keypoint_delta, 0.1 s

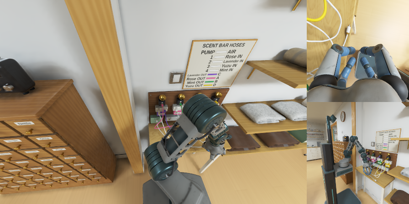R 403 718 311, 32 94 8, -44 22 -87, 27, tips 0 -23 158, 23 0 158, 0 23 158, -23 0 157. Base. Camera 810, 0 66 75, 100 0 0

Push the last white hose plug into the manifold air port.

R526525534508500491497501487t500499500i500500500m500500500r500500500
